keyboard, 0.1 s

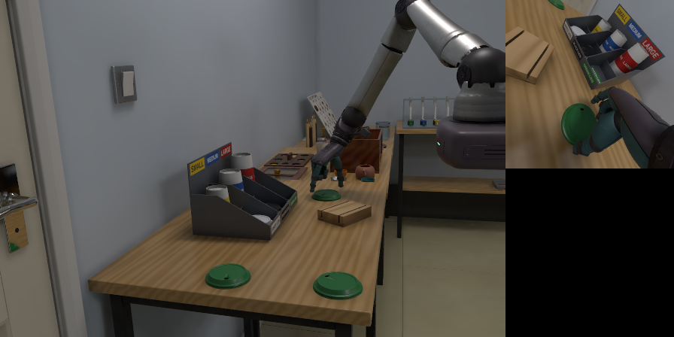R 214 390 1396, 0 100 0, -92 0 -38, 61, tips 15 -5 124, 15 99 125, 6 43 74, -10 40 66, -21 40 59. Base. Camera 427, -1 22 97, 100 5 0

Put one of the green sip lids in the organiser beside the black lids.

> f6
